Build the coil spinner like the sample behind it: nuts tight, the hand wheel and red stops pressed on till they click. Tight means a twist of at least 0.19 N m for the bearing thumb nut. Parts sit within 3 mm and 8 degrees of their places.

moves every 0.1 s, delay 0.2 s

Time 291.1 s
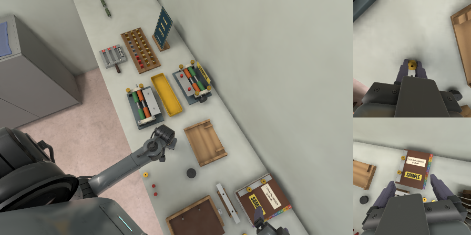C568 R587678220538582543575500434094e495641147 L489725297500600500594500467022e423649240 E542569

L499473500500499500500
L499464501500496500500
L497461505500484500500
L495464510499470500500
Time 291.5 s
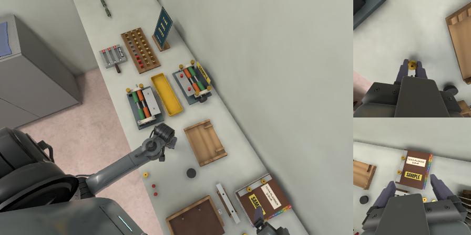C568 R587678220538582543575500434094e495641147 L489718297500600500595500467022e420649241 E542569

L493472516499459500500
L491480520500452500500
L488487523500450501500
L487492525500450501500
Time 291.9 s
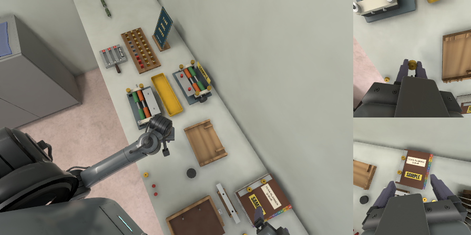C568 R587678220538582543575500434094e495641147 L486703301501600500600499508022e416649248 E542569

L486497526500451500500
L486499527500451500500
L486500526500450500500
L486500527500451501500
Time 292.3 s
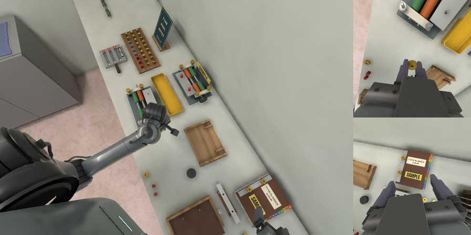C568 R587678220538582543575500434094e495641147 L481699312500600500566500575022e416650256 E542569

L486500527500454501500
L486501527500458500500
L487504524500470500500
L490507520500483500500
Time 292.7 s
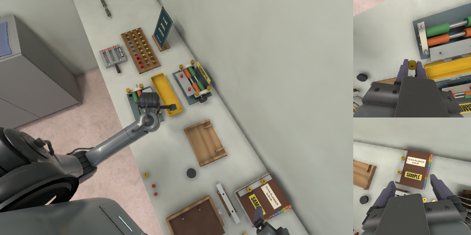C568 R587678220538582543575500434094e495641147 L475699324500600500497500600022e418650263 E542569

L494509513501493500500
L497509505
L499506501500500501500
L500502500
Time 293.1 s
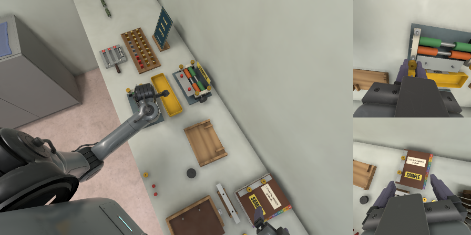C568 R587678220538582543575500434094e495641147 L470702332501600500466500594022e423650265 E542569

hold
hold
hold
L501504500
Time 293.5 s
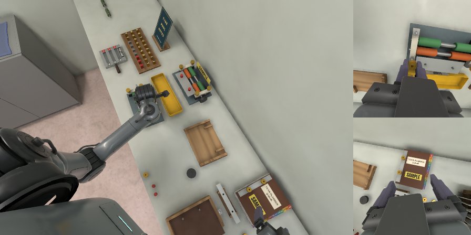C568 R587678220538582543575500434094e495641147 L470703333500600500466500594022e425650265 E542569

L501507500
L501509500
L501510500
L500510500
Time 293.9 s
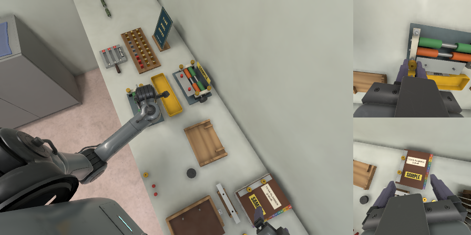C568 R587678220538582543575500434094e495641147 L470705333500600500466500594022e426651264 E542569

L500507500
L500504499
hold
hold
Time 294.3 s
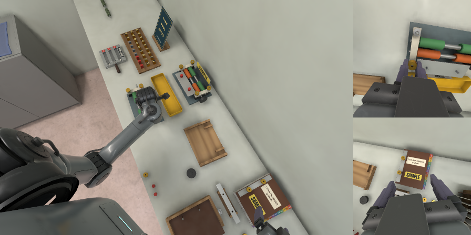C568 R587678220538582543575500434094e495641147 L470709333500600500466500594022e430651261 E542569

L500503500500512500500
L500502500500525500500
L500502500500538500500
L500502500500548500500
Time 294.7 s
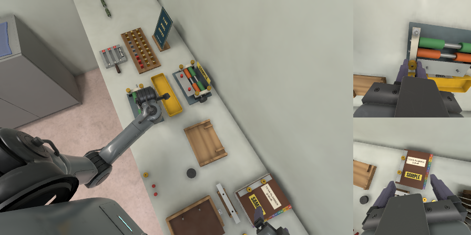C568 R587678220538582543575500434094e495641147 L470709333500600500473500596022e430651261 E542569

L500502500500553500500
L500502501500554500500
L500502501500554500500
L500502502500554500500
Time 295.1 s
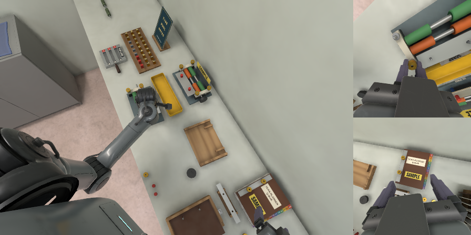C568 R587678220538582543575500434094e495641147 L470709332500600500538500592022e430652256 E542569

L500502502500555500500
L501502503500554500500
L501502503500554500500
L502502503500554499500
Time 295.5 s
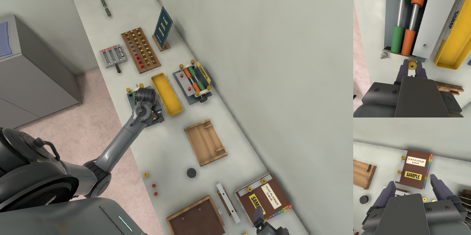C568 R586678220538582543575500434094e495641147 L470709332500600500594500535022e431652252 E542569

L502502503500554499500
L503502503501554499500
L503502503501554499500
L504502503500555499500
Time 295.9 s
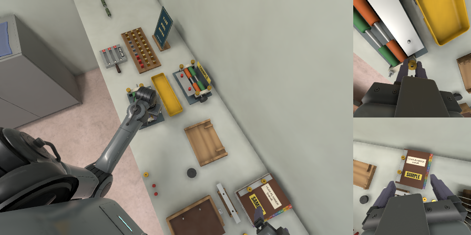C568 R586678220538582543575500434094e495641147 L470709332500600499590500457022e433652250 E542569

L504502502500554499500
L504502502500554499500
L504502501500555499500
L505502501500554499500
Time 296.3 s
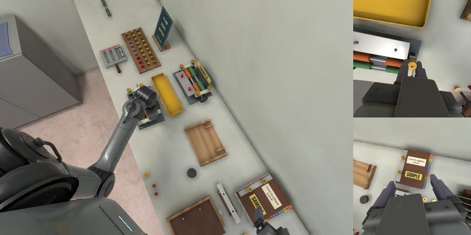C568 R586678220538582543575500434094e495641147 L469709332499600499530500405022e435652250 E542569

L505502500500554499500
L505502500500554499500
L504502500500554499500
L504502499500554499500
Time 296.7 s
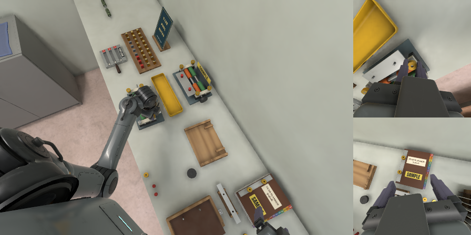C568 R586678220538582543575500434094e495641147 L469709333499600500451500413022e438652252 E542569

L504502499499555500500
L503502498499555500500
L503502498500554499500e506499507
L502502498500550500500e502499502
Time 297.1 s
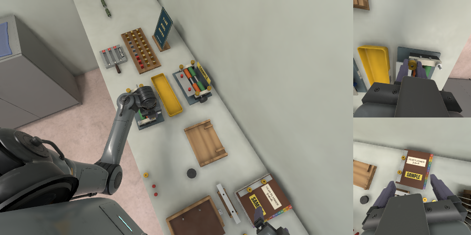C568 R586678220538582543575500434094e495641147 L470709333499600501403499476022e442651255 E542569

L502502498499532500500
hold
Le496500498
hold
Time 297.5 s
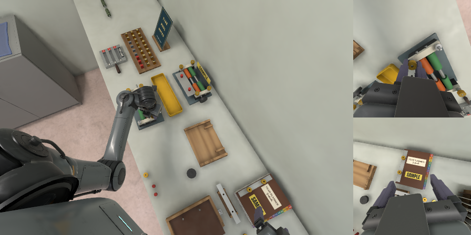C568 R586678220538582543575500434094e495641147 L470709333500600501409500541022e444651257 E542569

hold
L501502498500499500510
L501502498500498500500
L501502498499493500500
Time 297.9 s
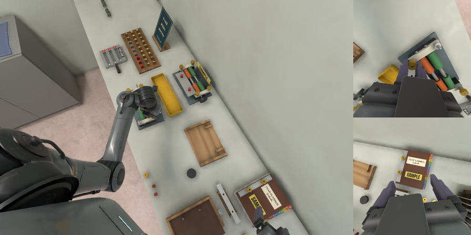C568 R587678220538582543575500434094e495641147 L470709333500600501409499542022e443651256 E542569

L501502498499486500500
L500501500500470500500
L499499501501454500500
L499499500500447500500
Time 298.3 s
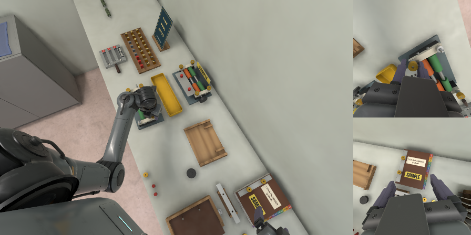C568 R587678220538582543575500434094e495641147 L470709332500600500405500532032e443651256 E542569

L500500499500446500500
L501500500500446500500
L499500500500446500500
L500500500500446500500
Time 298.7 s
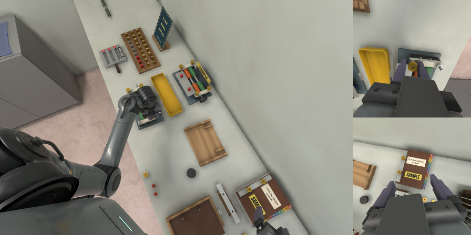C568 R587678220538582543575500434094e495641147 L470709333500600500409500458032e439652253 E542569

L500500500500447500500
L500500501500447501500
L500500500500446501500
L500500500500446500500
